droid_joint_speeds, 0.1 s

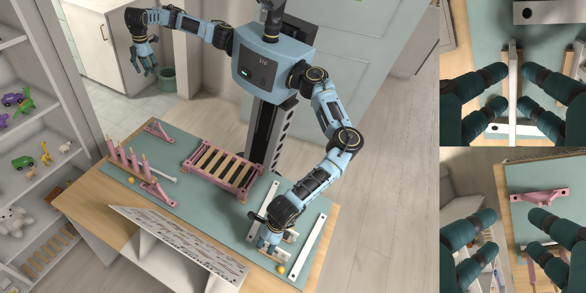R joints 103 74 -81 107 100 -109 -64, 423 -354 318, 1 0 -100, -15 99 0, 27, tips 19 -22 131, 19 21 131, -19 21 131, -19 -22 131. L joints 72 61 -81 68 85 -80 21, 524 454 83, 0 -1 -100, -97 -26 0, 10, tips 19 15 130, 19 -12 129, -19 -12 129, -19 12 129. Torso joints 698. Base. Camera 927 570 961, -50 -45 -74, -71 70 5

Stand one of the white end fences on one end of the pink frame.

[0.00, 0.00, 0.00, 0.00, 0.00, 0.00, 0.00, 0.76, 0.000, 0.000, 0.000, 0.000, 0.000, 0.000, 0.000, 0.000, 0.000, 0.000, 0.000, 0.000, -0.01, 0.00, 0.00, 0.01, 0.00, 0.01, 0.01, 0.83, 0.000, 0.000, 0.000, 0.000, 0.000, 0.000, 0.000, 0.000, 0.000, 0.000, 0.000, 0.000, 0.000, 0.000, 0.000, 0.00]
